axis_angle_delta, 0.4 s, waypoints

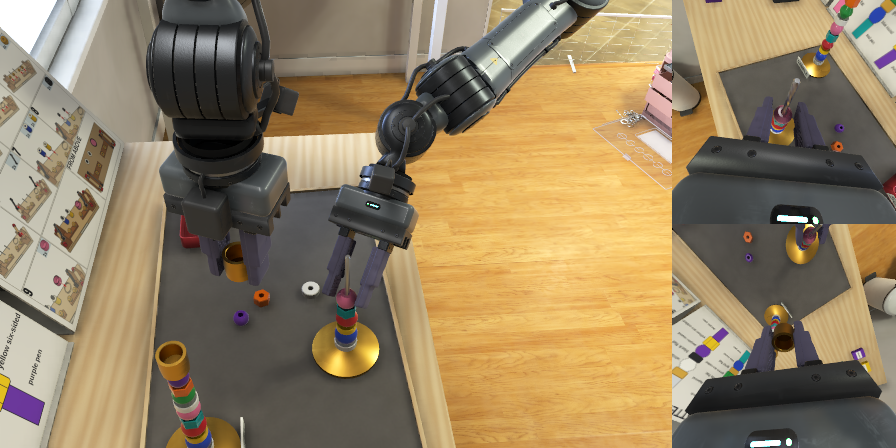R 572 -212 285, 0 0 -100, 67 74 0, 29. L 535 -80 130, 51 -60 -62, -76 -65 0, 32. Base. Camera 973 -292 738, -64 29 -71, 41 91 0

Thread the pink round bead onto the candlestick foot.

right position: 0.0 0.0 0.1; gripper: 0.0
left position: -0.3 0.4 0.2; rotation: -0.37 -0.13 -0.92 0.6; gripper: 3.6
base: 0.0 -0.1 0.0
